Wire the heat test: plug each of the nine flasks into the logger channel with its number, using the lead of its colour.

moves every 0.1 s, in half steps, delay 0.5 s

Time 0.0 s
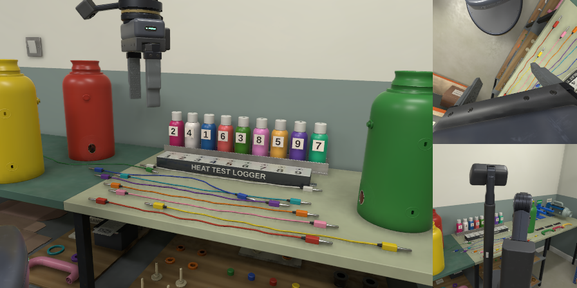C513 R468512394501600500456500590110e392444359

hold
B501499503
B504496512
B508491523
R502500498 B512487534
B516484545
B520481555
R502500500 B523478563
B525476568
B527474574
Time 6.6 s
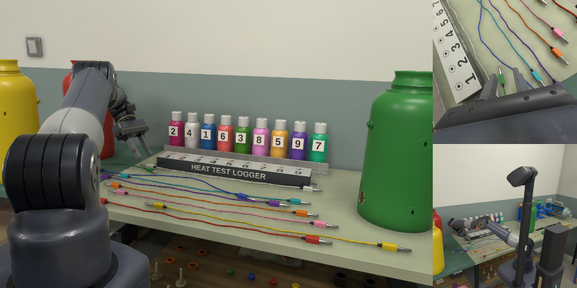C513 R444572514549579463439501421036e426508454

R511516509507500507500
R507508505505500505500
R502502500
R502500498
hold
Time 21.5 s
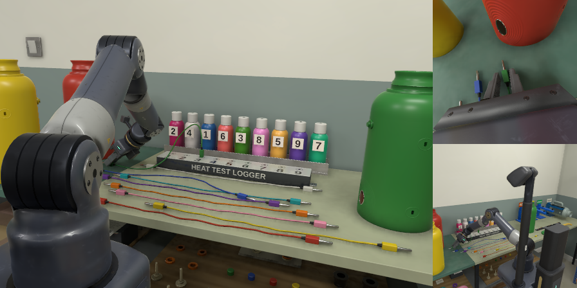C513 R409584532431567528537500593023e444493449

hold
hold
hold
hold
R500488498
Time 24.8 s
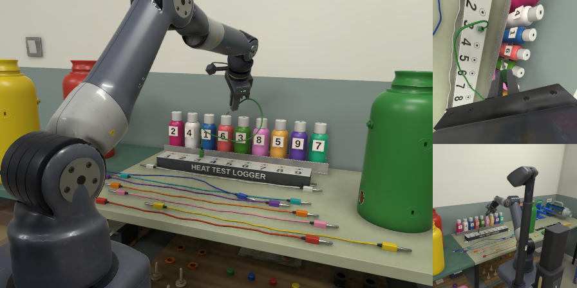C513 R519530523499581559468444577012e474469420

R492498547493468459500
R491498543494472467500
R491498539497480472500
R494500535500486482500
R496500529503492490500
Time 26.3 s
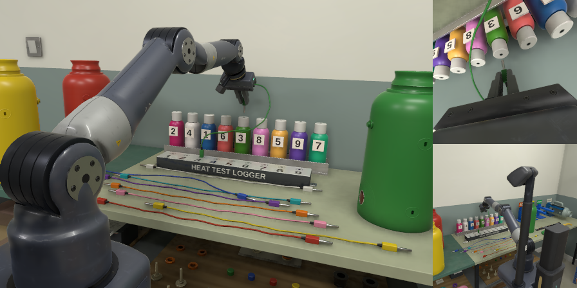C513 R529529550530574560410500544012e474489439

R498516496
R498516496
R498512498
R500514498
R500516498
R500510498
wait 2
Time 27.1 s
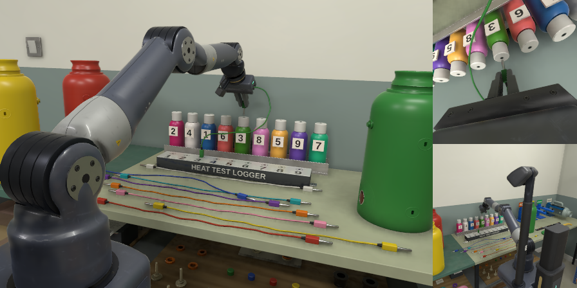C513 R528531549530574560410500544012e473489438

hold
R500510496
R500522496498498502500
R500524496
R500524496496500502500
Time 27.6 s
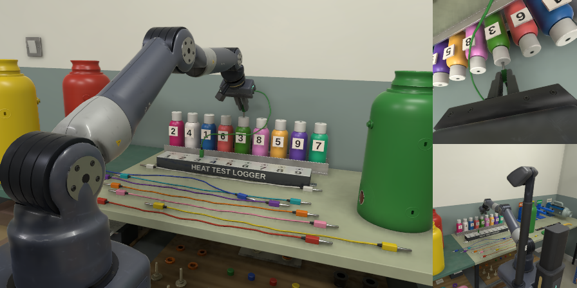C513 R529535550530574560410500544012e473489439

R500524496
R498530496494500503500
R498532496
R500528496494500503500
R499532494
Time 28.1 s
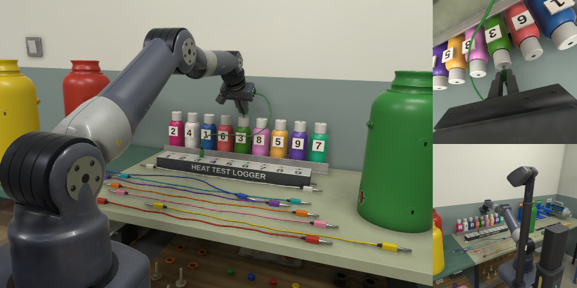C513 R529537550529574561410500544012e474489439

R499536494493500505500
R499538494
hold
hold
hold
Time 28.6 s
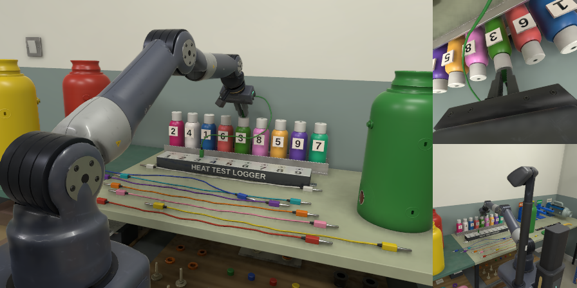C513 R529540550530574560410500544012e474490439

hold
hold
R500522496494500503500
R500508496496500502500
R500500496498500502500
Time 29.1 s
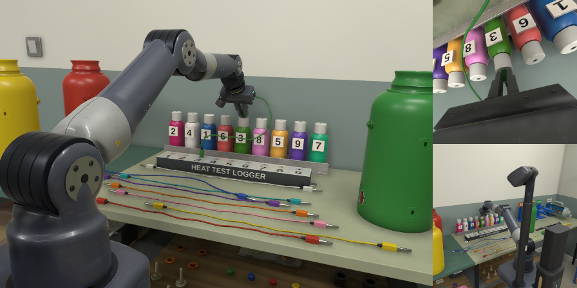C513 R529540550530574561410500544012e474490439

R500496496500500500500
R500494496
hold
hold
R500496496500500500524
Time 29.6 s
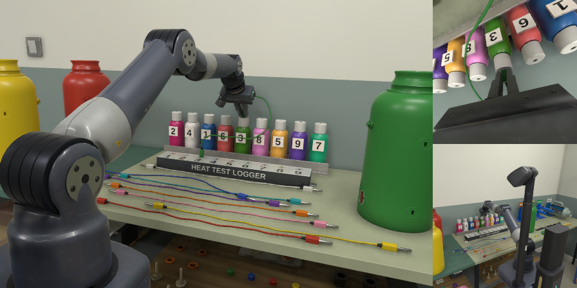C513 R529540550529574561410500544012e474490439

R500498496
hold
R500498496
R497490490
R490480481500502502500
R480470468501506506500
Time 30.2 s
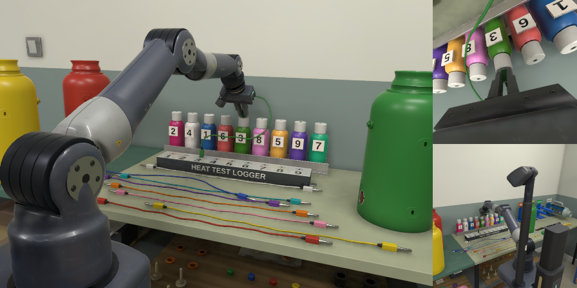C513 R528540550530574561410500544016e474490439

R469464460500512512500
R457468461501522524500
R448480468500532532500
R438490471499536536500
R428494473497538539500
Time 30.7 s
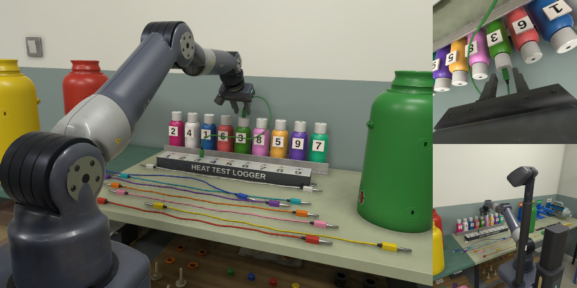C513 R527537547529574560411499545036e473486437

R420500476495540539500
R415508478493540537500
R409514479492538533500
R405520480490538532500
R405526482486540530500
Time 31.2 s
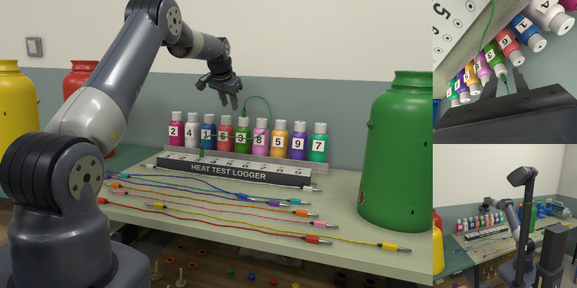C513 R513531538523581554428477566036e467475430

R405534484484540530500
R407542485483540526500
R407548485483540522500
R414554487480542519500
R420558488480542517500
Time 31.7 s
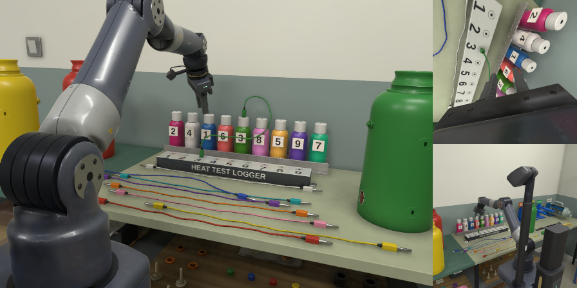C513 R489535533513591540466466588036e458471429

R428564491480542515500
R436566492479540511500
R451566492483530506500
R459564491484520504500
R471554492488510503500
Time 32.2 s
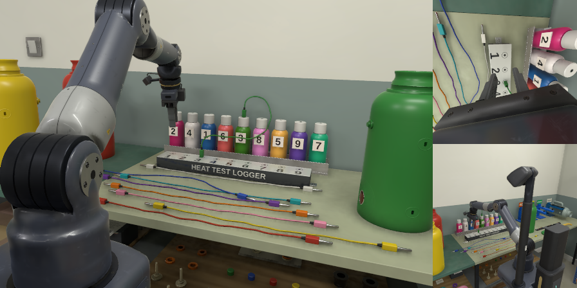C513 R464549530504598521509479597036e450474435

R479544495492502501500
R489528495496498500500
R495516495498498500500
R500506496
R500500498
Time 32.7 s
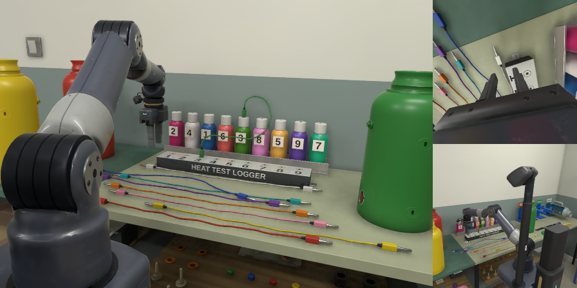C513 R449567528501600503538497593036e444486444

hold
hold
hold
R498510498500498500488
R496524497500496500500
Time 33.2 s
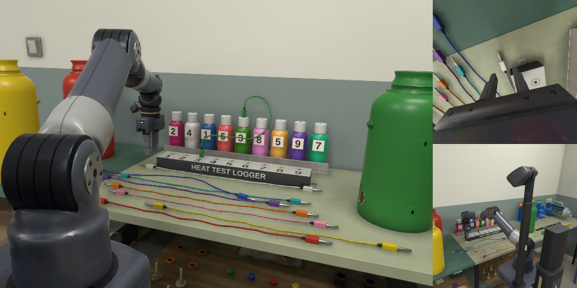C513 R447573528500600500537500593036e443490447

R495536495500496500500
R499540492
R499538494
R500530496502500500494
R500522496
R499512494
R496504484
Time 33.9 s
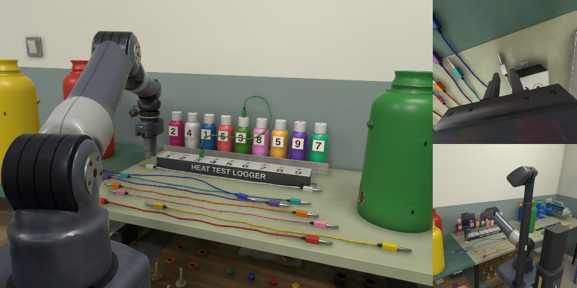C513 R446577528500600500535500594024e442492448

R493498473
R489496463
R489498459500500500504
R489498463
R490498471
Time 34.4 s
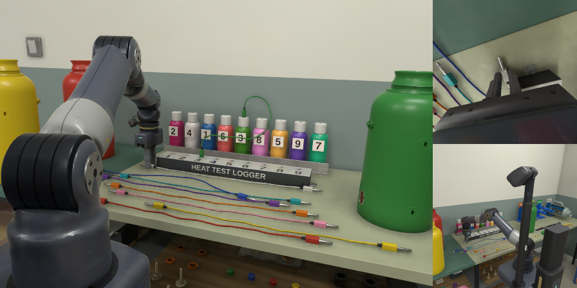C513 R446585527501600501535499594018e442494449

R496498482
hold
hold
R500498498
R500498498500500502514
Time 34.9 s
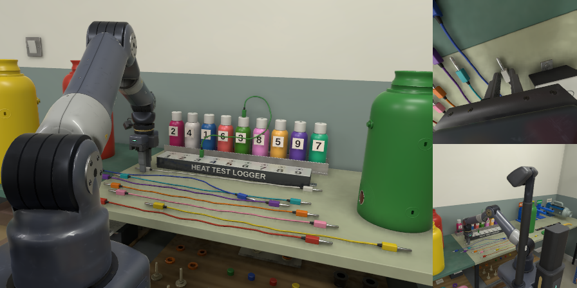C513 R443585518501600501535499594022e441486444

R500494498
R502490498500500502500
R500486500503500510500
R500484500509500521500
R502482498515500538500
R500478498519500552500
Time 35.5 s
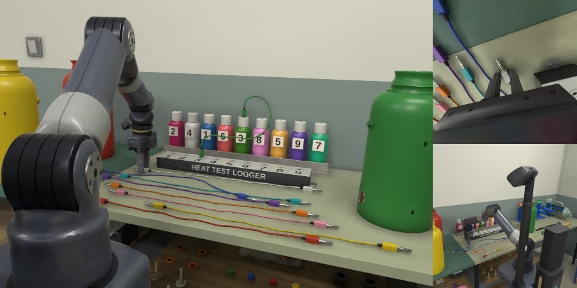C513 R442585516500600501535499594022e440484443

R500478500519500558500
R500480502522500560500
R502484504521500558500
R502484504521502554500
R500486504515502540500
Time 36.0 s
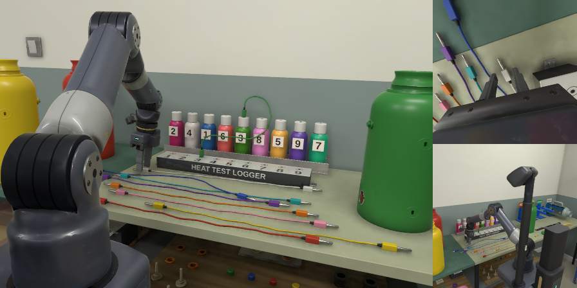C513 R442582516484598507535499594036e445481441

R498490502509500527500
R498496500506500515500
R498496500503500506500
hold
hold
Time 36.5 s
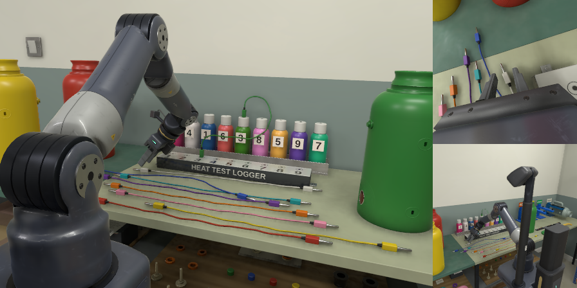C513 R442578517437574524535500594036e460483440

hold
hold
hold
R503506496500490500500
R503510492500482500487
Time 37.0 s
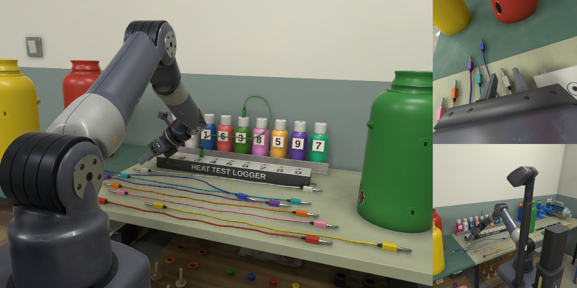C513 R442577518428564527535500594036e463486441

R503512492500480502500
R503512492502480502500
R503520494
R500524496500496500500
R500520498
R500510498
hold
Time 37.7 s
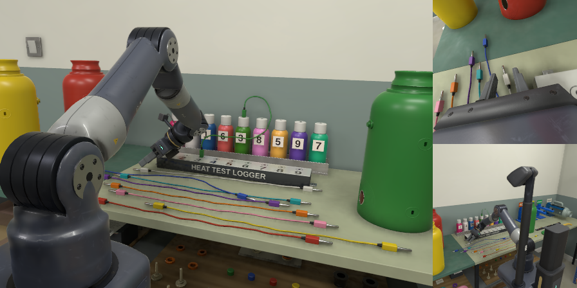C513 R442579517426564519525500597036e464490443

R500500498
R500500500500500500477
hold
hold
hold
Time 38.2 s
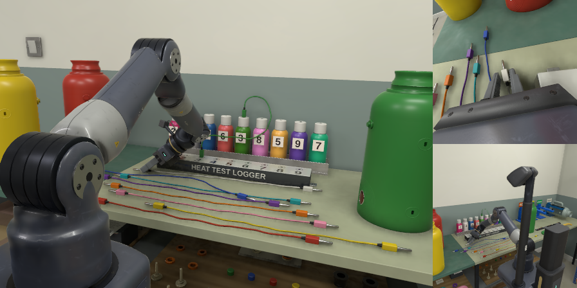C513 R442584516424564515519500598023e465495445

hold
hold
hold
hold
R501482496502500500500
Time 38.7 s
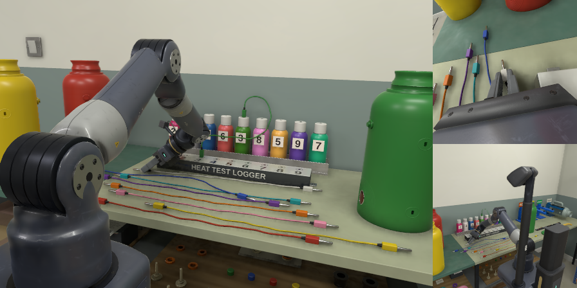C513 R442584517424564515519500598012e465495445

R503464492504500500500
R505436479504502498500
R506416467504504498500
R511404446505504495500
R517406429505504493500
R518408419508502487500
R518414417516498480500
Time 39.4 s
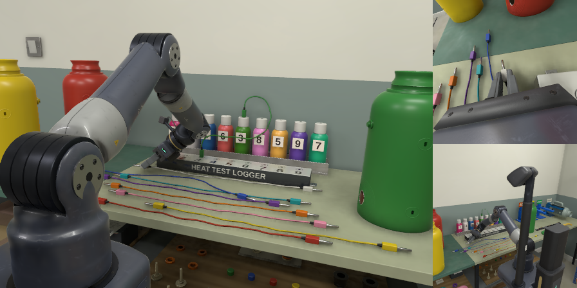C513 R443579515425564516520498598012e465492444

R516418419521494471500
R516420421524492467500
R517422423528490464500
R517422425530490462500
R517424425530492462500
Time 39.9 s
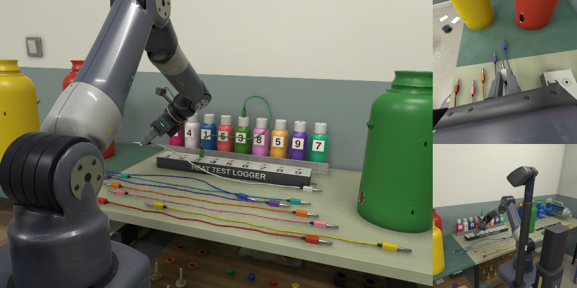C513 R446554499431569524523489597012e462468425

R519428427530494462500
R521430429531494460500
R523432429531494458500
R527436426529498458500
R531440428529502458500
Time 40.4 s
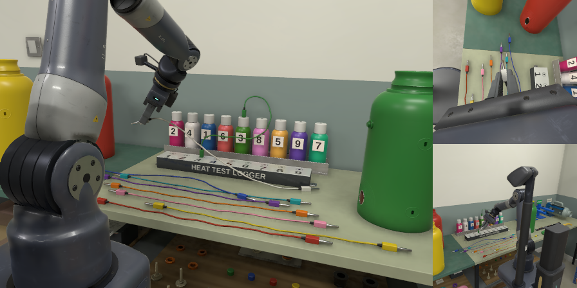C513 R451533478454580539507460591012e450448391

R534446431527502458500
R536452437525504459500
R539464457519502459500
R542478483509500463500
R550498516500496468500
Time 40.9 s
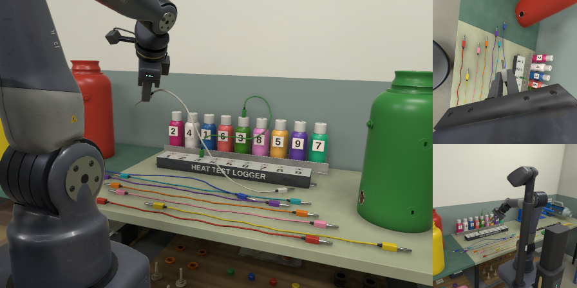C513 R457515458483578561484437576012e433445354

R556514545493492473500
R562528573487486473500
R562540589484482472500
R554550594484480470500
R546556595484478470500
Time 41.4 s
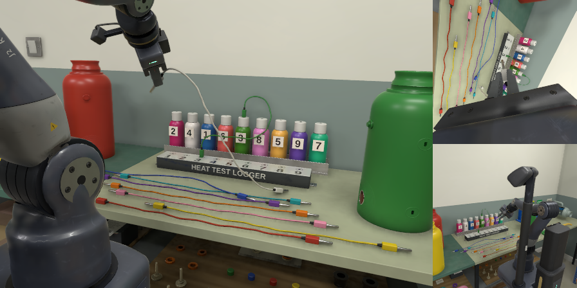C513 R467506446510567573460436565012e419454332

R540562598486474469500
R538566596486472469500
R536570594488474469500
R536572598490474469500
R538572598492474471500
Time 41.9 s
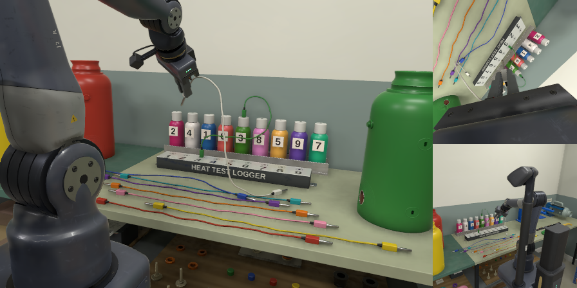C513 R482515468518573566435459564012e433445356

R536572594495476474500
R535574590496482482500
R532574583497490490500
R527570569498496496500
R521566554496500500500
